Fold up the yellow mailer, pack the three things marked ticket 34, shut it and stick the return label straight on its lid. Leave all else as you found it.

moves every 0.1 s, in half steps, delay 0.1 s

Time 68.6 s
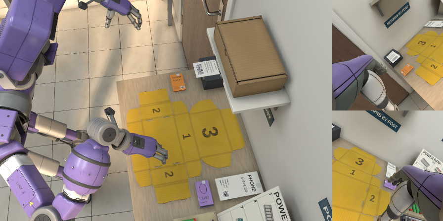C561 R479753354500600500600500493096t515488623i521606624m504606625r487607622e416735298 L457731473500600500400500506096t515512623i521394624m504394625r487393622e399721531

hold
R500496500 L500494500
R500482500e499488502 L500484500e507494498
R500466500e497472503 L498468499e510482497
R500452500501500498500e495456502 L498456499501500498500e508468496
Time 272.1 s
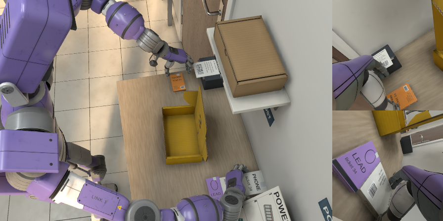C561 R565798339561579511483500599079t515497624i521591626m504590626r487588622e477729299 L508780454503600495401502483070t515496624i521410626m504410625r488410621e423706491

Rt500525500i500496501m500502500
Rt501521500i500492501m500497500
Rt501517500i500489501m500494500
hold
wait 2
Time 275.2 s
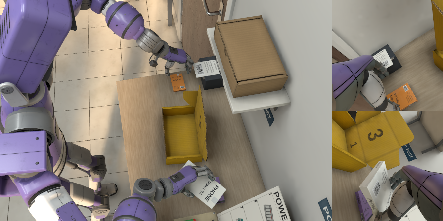C561 R521775334560578484564464568075t516503625i521595626m504591625r487590622e459705263 L508780454503600495401502483070t515496624i521410626m504410625r488410621e423706491

R464492530481524530500
R469492540482524528500t499516500m501499500
R472496552481526523500
R480500571482530515500e581512616
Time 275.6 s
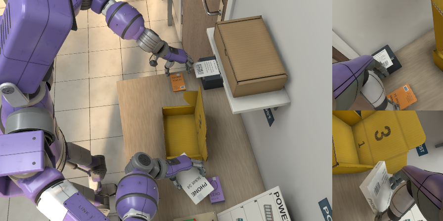C561 R513774340540585465580487558075t516504625i521595626m504591625r487590622e470703272 L508780454503600495401502483070t515496624i521410626m504410625r488410621e423706491

R488504591484534509500e579522645
R495506608485538506500e571524670
R497506613485538501500e549530673
R498504611485538499500e523534667
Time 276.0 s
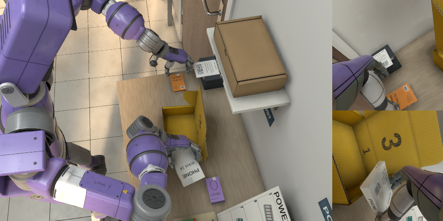C561 R510775358523582447593498538075t515504625i521595626m504591625r487590622e485707300 L508780454503600495401502483070t515496624i521410626m504410625r488410621e423706491

R496506611487536500500e504536662
R497516607487534500500e486538652
R499528603487530500500e470546642
R499546578492520499500e458560604
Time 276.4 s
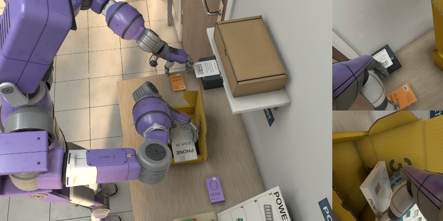C561 R509777379508576435599500513075t515504625i521595626m504591625r487590622e486714333 L508780454503600495401502483070t515496624i521410626m504410625r488410621e423706490

R502566551498510499500e455570565
R504570525501502498500e457568532
R504566512e463562517
R504554506e468552508
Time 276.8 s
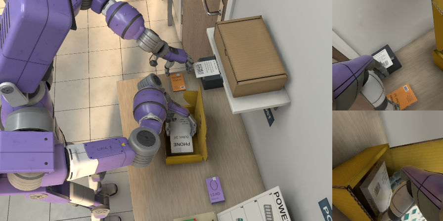C561 R509789389503574433600501505075t515504625i521595626m504591625r487590622e477727349 L508780454503600495401502483070t515496624i521410626m504410625r488410621e423706491

R504540501t500513500i499489501m501499500e476540502
R503524499t500506500i500495500e485524499
Rt500499500i500501500m500501500
Rt500499500r500501500
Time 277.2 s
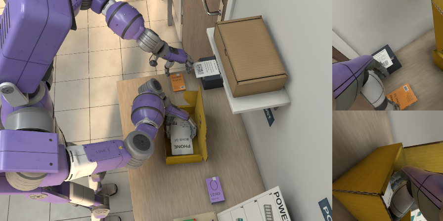C561 R509796390504574433600500506076t515503625i521596625m503591625r487590622e472735350 L508780454503600495401502483070t515496624i521410626m504410625r488410621e423706491

Rt500499500i500502500m500503500r500503500
Rt500498500i500502500m501504500r500504500
Ri500502500m501505500
hold
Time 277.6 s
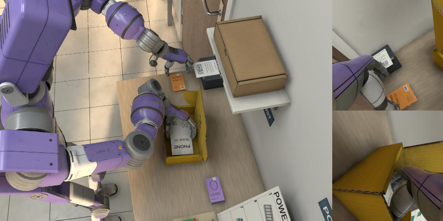C561 R509796390504574433600500506081t515501625i521599625m503593625r487593622e472735350 L508780454503600495401502483070t515496624i521410626m504410625r488410621e423706491

Ri500498500m501503500
Ri500497500m501502501
hold
Ri500498500
Rm501500500
Ri500498501
Rm500499500
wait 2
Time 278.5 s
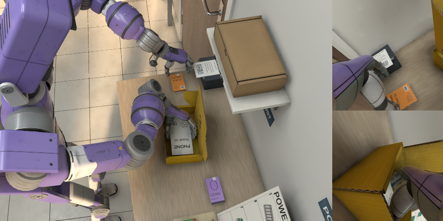C561 R509796390504574433600500506082t515500625i521596626m504596626r487594622e472735350 L508780454503600495401502483070t515496624i521410626m504410625r488410621e423706491

R498502499
Rm500500499
Ri500498500
Rm500499499
R499502497
hold
R498496499 L500504500t500498500i500499500r500501500
R498484499 L498512499t500494500i500502500m500502500
R499462496504502499500t500503500i501500500r500497500 L496526501t500499500i500499500m500500499
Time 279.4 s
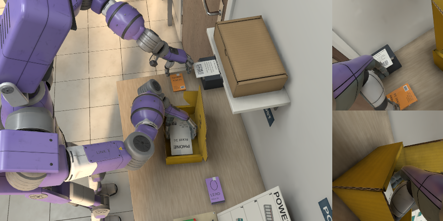C561 R509796390504574433600500506081t515500625i521596626m504595625r487594622e472735349 L508781454503600495401502483070t515495624i521410626m504410625r488410621e423706491

R499432489513500500500t500504500i500501500m500500501r500496500 L496546501500498500500i500502500m500501500
R496416473523498501500 L498560499
R492420444528496503500t500503500r500496500 L504564499
R486440417530494506500t500503500r500496500e526484363 L508556501
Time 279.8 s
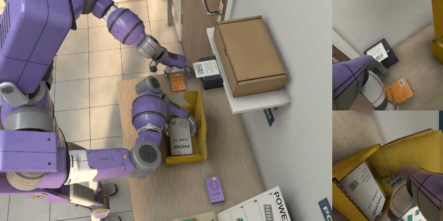C561 R508783386504581442600500507078t515503625i521597626m504595626r487590622e477732341 L508791454503600495402502482068t515494624i521412626m504411625r488411621e424710489

R483468395527490507500t500503500i500501500e509488344 L504542499
R483490384525488507500t500501500i500499500m500499500r500503500e487490335 L500526500t500495500i500503500m500504500r500505500
R480500379525486507500t499499500i501500500r501500500e466486332 Lt500490500i500509500m500510500r500510500
R485500383525486507500t499502500i500494500m500496500r500499500e449474335 L500502500t500488500i500511500m500512500r500512500
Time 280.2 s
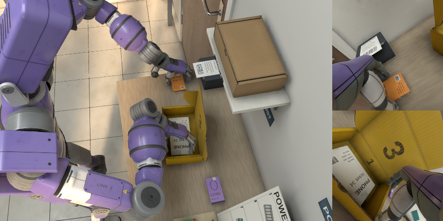C561 R505777366504591459599502515075t516506625i521597626m504595626r487589622e479730310 L509798454503600495402502482064t515493624i521414626m504413625r488413621e426715487

R493502379525486507500i500490500m500496500e430462332 Lt500490500i500510500m500510500r500506500
R515502393527490507500t500502500m500495500e426454358 Lt500496500i500500499m500500499r500503500
R552506416528496505500i500496500m500495500e438456396 Lt500491499i500501499m500499499r500501500
R588504441529502501500i500501500m500500499 Lt501488498i500503499m500500499
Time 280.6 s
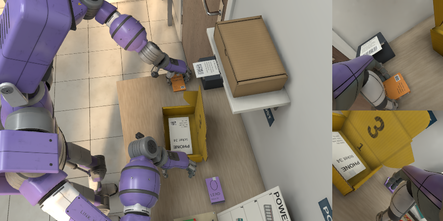C561 R506778343503597478597503525067t515507625i521587626m504590626r487587622e467723277 L509798454503600495402502482052t515488625i521421625m504420625r488421622e426715487

R609504465527506501500t500505500i500498500m500499500 Lt501489499m500502500
R613508477525508500500t500499500i500501500 Lt500488499i500507500m500505500
R609508484523510500500t500503500i500498500m500497500
R591506487520508498500t500498500i500501500m500500499
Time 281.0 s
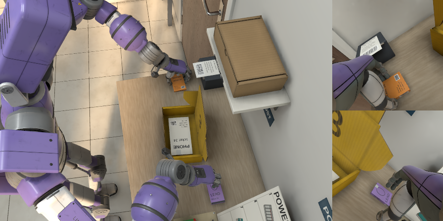C561 R527780337501600496598500521064t515509625i521587626m504588626r487587622e463718270 L509798454503600495402502482050t516486624i521421625m504420625r487421622e426715487

R564504492515506499500t500504500i500498500m500499500 Lr500502500
R537504496509502499500t500498500i500499500m500499500e509496510
R517502499
hold
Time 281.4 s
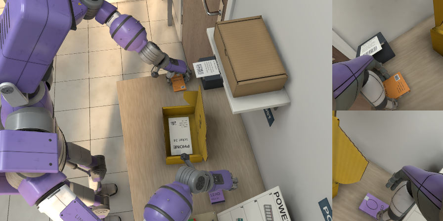C561 R539780336501600505598498517062t515509625i521586626m504587625r487587622e465719273 L509798454503600495402502482050t516486624i521421625m504421625r487421622e426715487

hold
hold
hold
L500488500
L498470499
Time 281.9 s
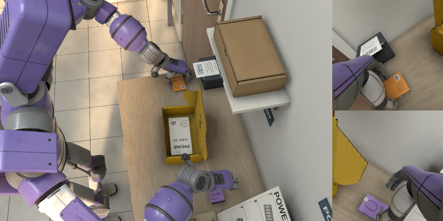C561 R539780336501600505598498518064t515508625i521586626m504586625r487587622e466718273 L509798454503600495402502482050t515486624i521421625m504421625r487421622e426715487

L494440500503500499500
L485420495
L471418469513498500500e492466512
L456434438525496502500e515480499
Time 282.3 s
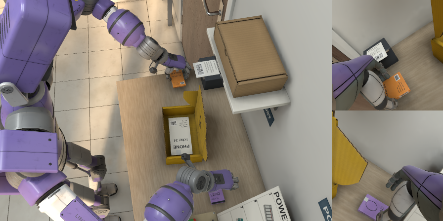C561 R539780336501600505598498518064t515508625i521586626m504586625r487587622e466718273 L507788454503600496402503482050t516486624i521421625m504421625r487421622e423710489

L449456413529496501500e539502484
L450470398523498500500e554516472
L458484395506504494500e548524470
L469490392489508490500t498488498e534526476
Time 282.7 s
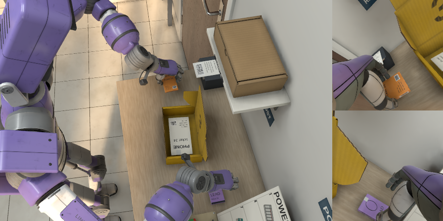C561 R539781336501600505598498518064t515508625i521586626m504586625r487587622e466718273 L498777439503599513402506481050t516486624i521421625m504421626r487421622e429709487

L479496394475512487500e522528480
L491496396470514488500e520528479
L514502397476514496500e540526463
L539502397486512504500e566520442
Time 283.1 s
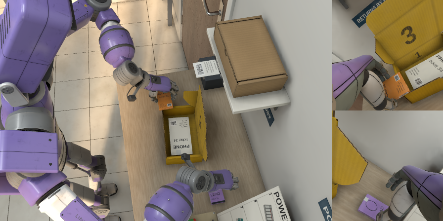C561 R539781336501600505598498518064t515508625i521586626m504586625r487587622e466719273 L494775417512599499402512486050t514486624i521421625m504421626r487421622e435715483

L563506403496510511500e585510425
L570514414503508516500t501488499e583506418
L557534433504504512500e562514424
L535556448502502507500e536528438
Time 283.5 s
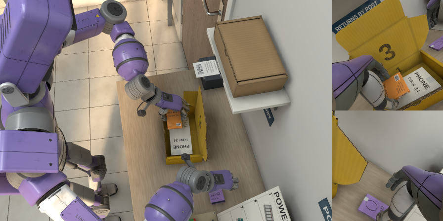C561 R539781336501600505598498518064t515508625i521586626m504586625r487587622e466719273 L504777397505600494400505493050t514486624i521421625m504421626r487421622e450718469

L514568471e512536460
L505564485e500534475
L502548494501500498500
L499538497t500491499i500504499m500503499
